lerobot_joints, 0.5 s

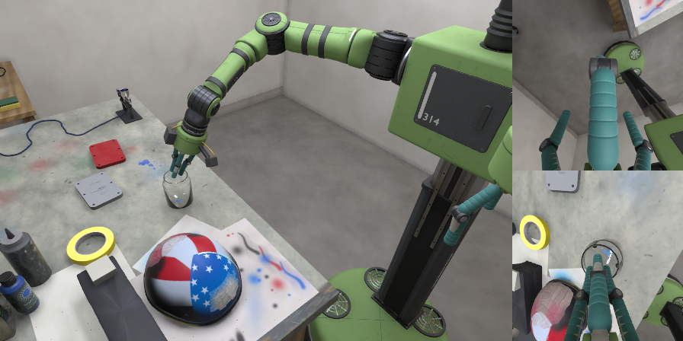R joints 100 70 -123 89 -109 52 -106, 535 -488 122, 36 -21 -91, -69 -72 -10, 16. L joints 116 49 -86 110 115 -106 66, 400 190 384, 0 0 -100, 0 -100 0, 102. Torso joints 791. Camera 801 228 708, -48 -62 -62, -80 60 1
{"right_j1.pos": 100.4, "right_j2.pos": 69.7, "right_j3.pos": -122.8, "right_j4.pos": 88.7, "right_j5.pos": -108.6, "right_j6.pos": 52.3, "right_j7.pos": -105.8, "right_grip.pos": 16, "left_j1.pos": 115.8, "left_j2.pos": 48.7, "left_j3.pos": -85.7, "left_j4.pos": 110.5, "left_j5.pos": 114.9, "left_j6.pos": -105.6, "left_j7.pos": 65.9, "left_grip.pos": 100, "t1.pos": 791.0}

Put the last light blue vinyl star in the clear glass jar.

{"right_j1.pos": 103.2, "right_j2.pos": 71.3, "right_j3.pos": -121.5, "right_j4.pos": 93.9, "right_j5.pos": -111.2, "right_j6.pos": 55.8, "right_j7.pos": -101.5, "right_grip.pos": 16, "left_j1.pos": 115.8, "left_j2.pos": 48.8, "left_j3.pos": -85.6, "left_j4.pos": 110.5, "left_j5.pos": 115.0, "left_j6.pos": -105.6, "left_j7.pos": 65.9, "left_grip.pos": 100, "t1.pos": 791.0}
